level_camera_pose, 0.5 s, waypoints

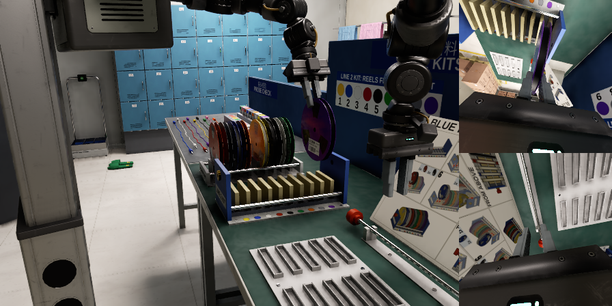R 317 272 650, 0 100 0, -97 0 -25, 22. L 229 147 977, 12 87 -48, 97 1 25, 14. Base. Camera 413, -1 28 96, 100 3 0
R579568413500600500403500475022 L557537494512587452597501525014 B500500500

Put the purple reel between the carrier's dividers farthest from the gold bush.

L560545492512586451597501526010
